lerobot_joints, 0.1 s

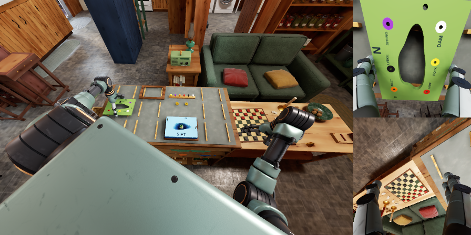R joints 22 -8 98 -8 -111 -91, 544 -195 176, 15 0 -99, 0 100 0, 126, tips 0 -75 146, 12 74 147, -12 74 147. L joints 3 57 50 61 -72 -4, 342 696 38, 0 0 -100, -87 -50 0, 126, tips 0 83 141, 12 -81 142, -12 -81 143. Torso joints 780. Base. Head 32 58. Camera 112 39 757, 45 28 -85, 53 -85 0
{"right_j1.pos": 22.1, "right_j2.pos": -7.6, "right_j3.pos": 98.1, "right_j4.pos": -7.8, "right_j5.pos": -111.1, "right_j6.pos": -91.1, "right_grip.pos": 100, "right_thumb_x.pos": 0.0, "right_thumb_y.pos": -74.9, "right_thumb_z.pos": 145.6, "right_index_x.pos": 11.5, "right_index_y.pos": 73.7, "right_index_z.pos": 146.7, "right_middle_x.pos": -11.5, "right_middle_y.pos": 73.7, "right_middle_z.pos": 146.7, "left_j1.pos": 3.4, "left_j2.pos": 56.7, "left_j3.pos": 50.1, "left_j4.pos": 61.2, "left_j5.pos": -72.0, "left_j6.pos": -4.3, "left_grip.pos": 100, "left_thumb_x.pos": 0.0, "left_thumb_y.pos": 83.2, "left_thumb_z.pos": 140.8, "left_index_x.pos": 11.5, "left_index_y.pos": -81.1, "left_index_z.pos": 142.2, "left_middle_x.pos": -11.5, "left_middle_y.pos": -81.1, "left_middle_z.pos": 142.6, "t1.pos": 779.8, "forward.pos": 0.0, "left.pos": 0.0, "turn_left.pos": 0.0, "pan.pos": 32.1, "tilt.pos": 58.1}

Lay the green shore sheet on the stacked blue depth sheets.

{"right_j1.pos": 22.1, "right_j2.pos": -7.5, "right_j3.pos": 98.1, "right_j4.pos": -7.7, "right_j5.pos": -111.1, "right_j6.pos": -91.0, "right_grip.pos": 100, "right_thumb_x.pos": 0.0, "right_thumb_y.pos": -74.9, "right_thumb_z.pos": 145.6, "right_index_x.pos": 11.5, "right_index_y.pos": 73.6, "right_index_z.pos": 146.8, "right_middle_x.pos": -11.5, "right_middle_y.pos": 73.6, "right_middle_z.pos": 146.8, "left_j1.pos": -4.7, "left_j2.pos": 59.6, "left_j3.pos": 62.8, "left_j4.pos": 64.4, "left_j5.pos": -72.2, "left_j6.pos": 5.5, "left_grip.pos": 100, "left_thumb_x.pos": 0.0, "left_thumb_y.pos": 74.1, "left_thumb_z.pos": 144.9, "left_index_x.pos": 11.5, "left_index_y.pos": -75.0, "left_index_z.pos": 144.8, "left_middle_x.pos": -11.5, "left_middle_y.pos": -72.8, "left_middle_z.pos": 146.2, "t1.pos": 779.8, "forward.pos": 0.0, "left.pos": 0.1, "turn_left.pos": 0.0, "pan.pos": 32.1, "tilt.pos": 58.1}
